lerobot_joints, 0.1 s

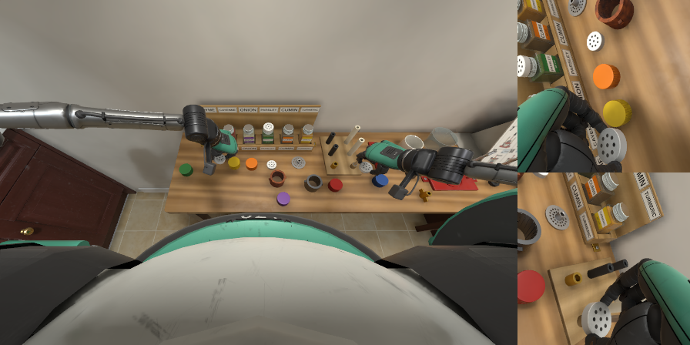R joints 12 99 -55 124 26 -16 33, 339 -360 926, 14 -21 -97, 80 60 -2, 21, tips 14 23 124, 14 72 125, 6 45 63, -10 42 56, -22 42 51. L joints 80 48 -112 115 53 -54 4, 382 135 916, 13 45 -88, -32 86 39, 21, tips 14 -23 124, 15 -72 126, 6 -45 64, -10 -43 57, -22 -41 52. Torso joints 395. Base. Head 0 63. Camera 68 0 1433, 44 0 -90, 0 -100 0
{"right_j1.pos": 11.7, "right_j2.pos": 98.7, "right_j3.pos": -55.2, "right_j4.pos": 123.8, "right_j5.pos": 26.0, "right_j6.pos": -16.4, "right_j7.pos": 33.4, "right_grip.pos": 21, "right_thumb_x.pos": 14.3, "right_thumb_y.pos": 22.6, "right_thumb_z.pos": 124.3, "right_index_x.pos": 14.3, "right_index_y.pos": 71.8, "right_index_z.pos": 125.2, "right_middle_x.pos": 6.2, "right_middle_y.pos": 44.6, "right_middle_z.pos": 63.0, "right_ring_x.pos": -10.4, "right_ring_y.pos": 41.9, "right_ring_z.pos": 56.5, "right_little_x.pos": -22.0, "right_little_y.pos": 42.1, "right_little_z.pos": 50.8, "left_j1.pos": 80.4, "left_j2.pos": 47.7, "left_j3.pos": -111.7, "left_j4.pos": 115.4, "left_j5.pos": 53.0, "left_j6.pos": -54.3, "left_j7.pos": 3.8, "left_grip.pos": 22, "left_thumb_x.pos": 13.9, "left_thumb_y.pos": -22.9, "left_thumb_z.pos": 124.3, "left_index_x.pos": 14.6, "left_index_y.pos": -72.5, "left_index_z.pos": 125.6, "left_middle_x.pos": 6.2, "left_middle_y.pos": -44.8, "left_middle_z.pos": 64.1, "left_ring_x.pos": -10.3, "left_ring_y.pos": -42.9, "left_ring_z.pos": 56.6, "left_little_x.pos": -21.8, "left_little_y.pos": -41.2, "left_little_z.pos": 51.7, "t1.pos": 395.0, "forward.pos": 0.0, "left.pos": 0.0, "turn_left.pos": 0.0, "pan.pos": -0.1, "tilt.pos": 63.0}

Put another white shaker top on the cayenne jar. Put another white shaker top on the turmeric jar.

{"right_j1.pos": 8.7, "right_j2.pos": 88.5, "right_j3.pos": -42.4, "right_j4.pos": 123.1, "right_j5.pos": 43.1, "right_j6.pos": -27.1, "right_j7.pos": 13.0, "right_grip.pos": 5, "right_thumb_x.pos": 15.3, "right_thumb_y.pos": 34.6, "right_thumb_z.pos": 121.8, "right_index_x.pos": 16.3, "right_index_y.pos": 58.9, "right_index_z.pos": 122.8, "right_middle_x.pos": 6.2, "right_middle_y.pos": 44.4, "right_middle_z.pos": 63.2, "right_ring_x.pos": -10.2, "right_ring_y.pos": 42.7, "right_ring_z.pos": 55.6, "right_little_x.pos": -21.5, "right_little_y.pos": 42.0, "right_little_z.pos": 50.9, "left_j1.pos": 81.6, "left_j2.pos": 45.4, "left_j3.pos": -108.9, "left_j4.pos": 108.4, "left_j5.pos": 59.7, "left_j6.pos": -51.8, "left_j7.pos": -2.7, "left_grip.pos": 6, "left_thumb_x.pos": 14.9, "left_thumb_y.pos": -28.9, "left_thumb_z.pos": 123.3, "left_index_x.pos": 15.6, "left_index_y.pos": -66.5, "left_index_z.pos": 124.6, "left_middle_x.pos": 6.2, "left_middle_y.pos": -44.1, "left_middle_z.pos": 63.8, "left_ring_x.pos": -10.4, "left_ring_y.pos": -43.4, "left_ring_z.pos": 56.0, "left_little_x.pos": -21.2, "left_little_y.pos": -40.8, "left_little_z.pos": 51.9, "t1.pos": 395.0, "forward.pos": -0.2, "left.pos": 0.0, "turn_left.pos": 0.0, "pan.pos": -0.1, "tilt.pos": 63.0}
